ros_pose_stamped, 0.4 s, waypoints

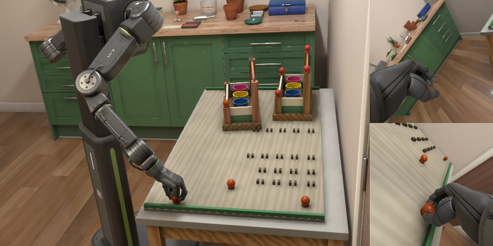R -73 -525 37, 0 0 -100, 69 -72 0, 20, tips 13 23 104, 20 56 105, 4 57 105, -8 34 51, -17 34 46. L 239 495 249, -1 3 -100, -90 -43 -1, 16, tips 12 -25 105, 20 -53 106, 5 -54 105, -8 -34 56, -18 -33 50. Base. Camera -662 -1671 910, 45 79 -43, 84 -54 -10
right_pose: {position: {x: -0.0725, y: -0.5246, z: 0.0369}, orientation: {x: -0.929, y: -0.371, z: 0.000, w: 0.000}}
right_gripper: {position: 0.0205}
right_thumb: {thumb_x: 0.0128, thumb_y: 0.0234, thumb_z: 0.1039}
right_index: {index_x: 0.0196, index_y: 0.0563, index_z: 0.1049}
right_middle: {middle_x: 0.0045, middle_y: 0.0566, middle_z: 0.1049}
right_ring: {ring_x: -0.0080, ring_y: 0.0341, ring_z: 0.0515}
right_little: {little_x: -0.0174, little_y: 0.0336, little_z: 0.0464}
left_pose: {position: {x: 0.2389, y: 0.4953, z: 0.2486}, orientation: {x: -0.846, y: 0.534, z: 0.010, w: 0.010}}
left_gripper: {position: 0.0155}
left_thumb: {thumb_x: 0.0122, thumb_y: -0.0253, thumb_z: 0.1045}
left_index: {index_x: 0.0197, index_y: -0.0533, index_z: 0.1056}
left_middle: {middle_x: 0.0050, middle_y: -0.0536, middle_z: 0.1052}
left_ring: {ring_x: -0.0083, ring_y: -0.0336, ring_z: 0.0558}
left_little: {little_x: -0.0181, little_y: -0.0329, little_z: 0.0505}
base: {forward: 0.0000, left: 0.0000, turn_left: 0.000}

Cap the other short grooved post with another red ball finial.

right_pose: {position: {x: -0.0728, y: -0.5239, z: 0.0419}, orientation: {x: -0.929, y: -0.371, z: 0.000, w: 0.000}}
right_gripper: {position: 0.0067}
right_thumb: {thumb_x: 0.0148, thumb_y: 0.0425, thumb_z: 0.0979}
right_index: {index_x: 0.0180, index_y: 0.0457, index_z: 0.1019}
right_middle: {middle_x: 0.0044, middle_y: 0.0472, middle_z: 0.1009}
right_ring: {ring_x: -0.0080, ring_y: 0.0341, ring_z: 0.0489}
right_little: {little_x: -0.0174, little_y: 0.0336, little_z: 0.0439}
left_pose: {position: {x: 0.2395, y: 0.4956, z: 0.2484}, orientation: {x: -0.846, y: 0.534, z: 0.011, w: 0.010}}
left_thumb: {thumb_x: 0.0123, thumb_y: -0.0253, thumb_z: 0.1047}
left_index: {index_x: 0.0197, index_y: -0.0532, index_z: 0.1057}
left_middle: {middle_x: 0.0043, middle_y: -0.0537, middle_z: 0.1052}
left_ring: {ring_x: -0.0082, ring_y: -0.0338, ring_z: 0.0552}
left_little: {little_x: -0.0180, little_y: -0.0326, little_z: 0.0500}
base: {forward: 0.0000, left: -0.0001, turn_left: 0.000}
